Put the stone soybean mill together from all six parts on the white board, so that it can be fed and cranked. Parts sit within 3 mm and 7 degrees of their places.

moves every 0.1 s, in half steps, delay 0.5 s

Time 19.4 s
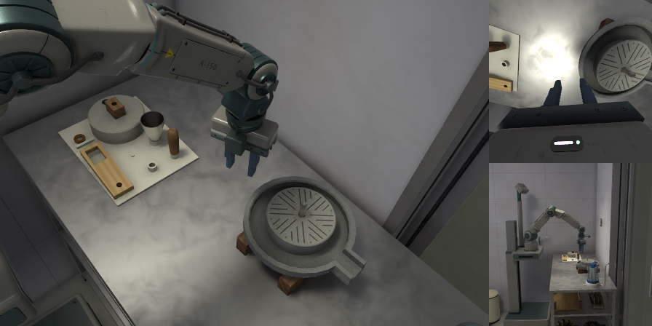C550 R502661384501600500593499464036e446555334

R402520550500456500500
R402520550499456502500
R402520550500456503500
R402520550502454501500e491504534
R402520550500454500500e490506538
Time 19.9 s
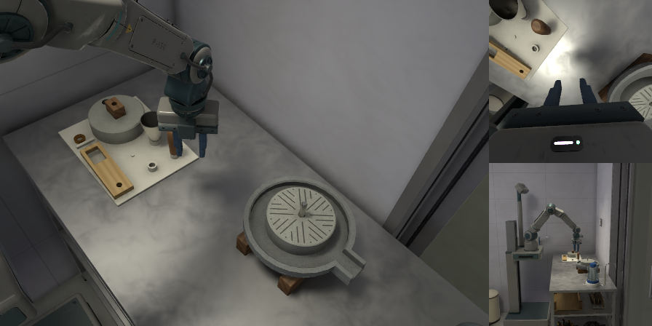C550 R477666397501600500600499504036e441551341

R401520552500456500500
R402520553500456500500
R402520550500454500500
R403522549499454502500
R403524549500456503500
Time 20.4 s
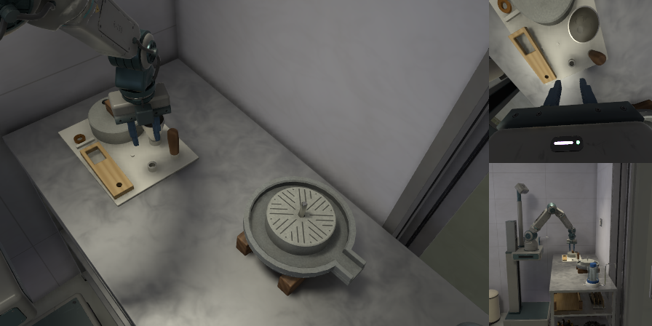C550 R451671411501600500590500543036e437551350

R405528550502456501500
R412532548500460500500
R421536542500468500500
R440540532500478500500
R462542519502486501500e495534542
